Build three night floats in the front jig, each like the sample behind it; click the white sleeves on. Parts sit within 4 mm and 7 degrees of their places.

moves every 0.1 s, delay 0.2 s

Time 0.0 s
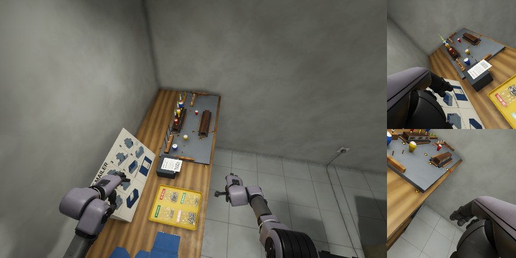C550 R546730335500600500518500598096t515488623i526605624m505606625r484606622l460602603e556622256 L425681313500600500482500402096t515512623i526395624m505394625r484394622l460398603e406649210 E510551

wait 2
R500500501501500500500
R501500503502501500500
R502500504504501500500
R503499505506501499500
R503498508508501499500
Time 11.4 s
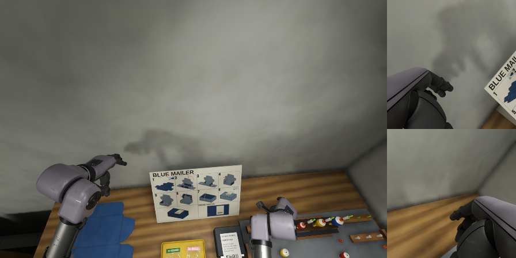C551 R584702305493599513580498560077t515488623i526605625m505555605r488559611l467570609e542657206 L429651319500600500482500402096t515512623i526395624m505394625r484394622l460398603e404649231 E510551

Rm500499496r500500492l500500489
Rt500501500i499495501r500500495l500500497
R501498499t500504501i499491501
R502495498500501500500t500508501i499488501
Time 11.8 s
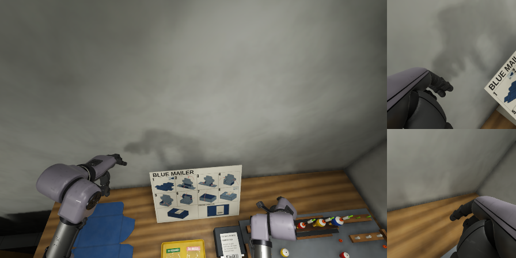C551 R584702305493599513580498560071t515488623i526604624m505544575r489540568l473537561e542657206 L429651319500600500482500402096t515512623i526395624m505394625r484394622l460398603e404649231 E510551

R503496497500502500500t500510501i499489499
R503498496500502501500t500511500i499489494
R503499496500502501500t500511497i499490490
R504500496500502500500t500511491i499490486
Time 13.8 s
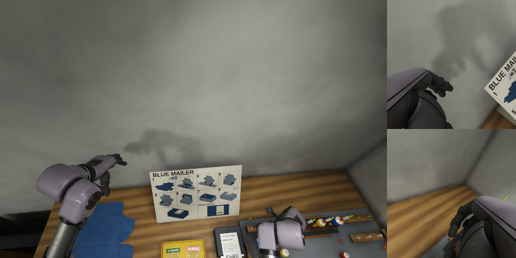C551 R592704297493599516588499548008t515530608i522561609m505543574r489540566l473538560e546658200 L429651318500600500482500402096t515512623i526395624m505394625r484394622l460398603e404649231 E510551

R504502496501502501500m500500501r500500501l500500501
R504502496501502500500t500499501i500502500
R504502496500502500500
R503503496500503500500
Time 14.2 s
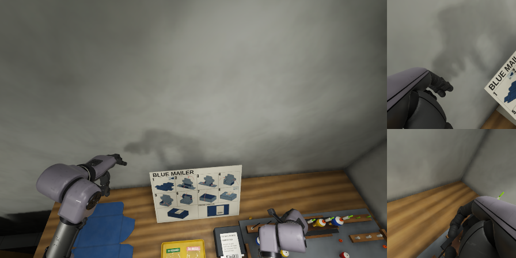C551 R593706295493598516589499545006t515531608i522561610m505543574r489540567l473537560e548658199 L429651319500600500482500402096t515512623i526395624m505394625r484394622l460398603e404649231 E510551

R504502496500503500500
R504502496500502500500
hold
R501500499
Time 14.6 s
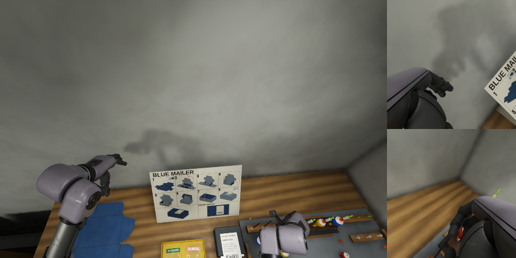C551 R595707294493598517591499541006t516531609i522561609m505544574r489540567l473538560e549658198 L429651318500600500482500402096t515512623i526395624m505394625r484394622l460398603e404649231 E510551

hold
hold
R500505504
R500509507500501501500
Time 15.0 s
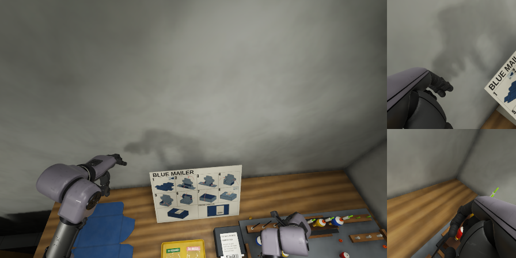C551 R596707293493598517591499541006t516531609i522562609m505544574r489540567l473538560e549658197 L429651319500600500482500402096t515512623i526395624m505394625r484394622l460398603e404649231 E510551

R500512506
R500513502
R500514500
R500513499
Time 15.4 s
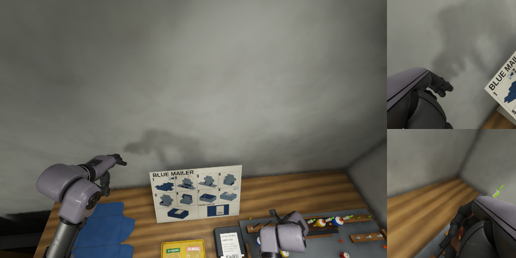C551 R596711295493598517592500540006t516531609i522562609m505544574r489540567l473538560e550658200 L429651319500600500482500402096t515512623i526395624m505394625r484394622l460398603e404649231 E510551

R500508500
hold
hold
Rt500503500i500498500
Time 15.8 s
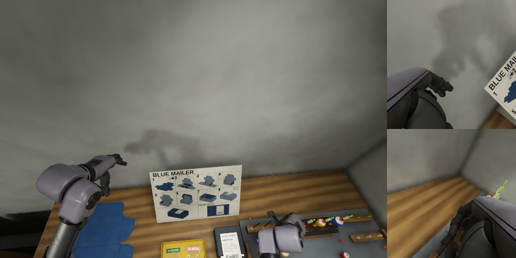C551 R596715295493598517592500540006t516531609i522562609m505544574r489540567l473538560e550658200 L429651319500600500482500402096t515512623i526395624m505394625r484394622l460398603e404649231 E510551

Rt500506500i500495500
hold
Ri500495500
Rt500503500i500495500
Ri500495500
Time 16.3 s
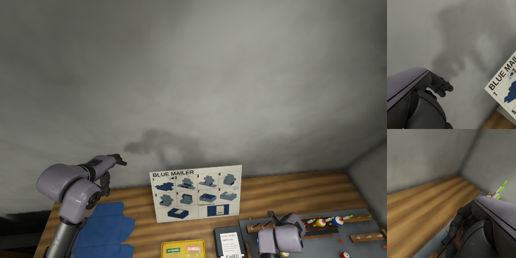C551 R596715295493598517592500540000t516537609i522557609m505544574r489540567l473538560e550658200 L429651319500600500482500402096t515512623i526395624m505394625r484394622l460398603e404649231 E510551

Rt500503500i500495500
Rt500504500
Rt500504500i500499500
Rt500501499i500498499m500500499r500500499l500500499
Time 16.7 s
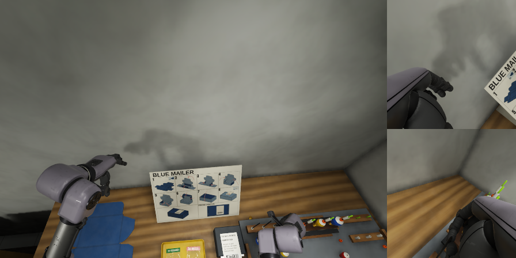C551 R596715295493598517592500540000t515539609i521552610m505544574r489540567l473538560e550658200 L429651319500600500482500402096t515512623i526395624m505394625r484394622l460398603e404649231 E510551

Ri500498498m500500497r500500497l500500498
Rt501501498i500496498l500500497
Rm500500497r500500497
Rm500500498r500501498
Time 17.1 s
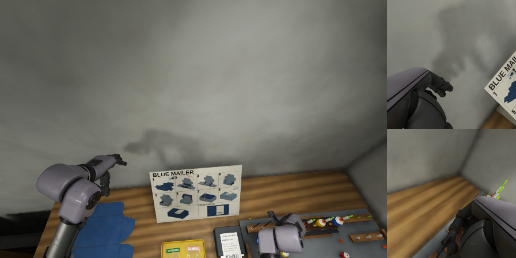C551 R596715295493598517592500540000t515541608i521551609m505544572r489540565l473538558e550658200 L429651319500600500482500402096t515512623i526395624m505394625r484394622l460398603e404649231 E510551

Rm500500498r500501498l500501499
R499499500
R500492500
R500484500
R500479500t500501500
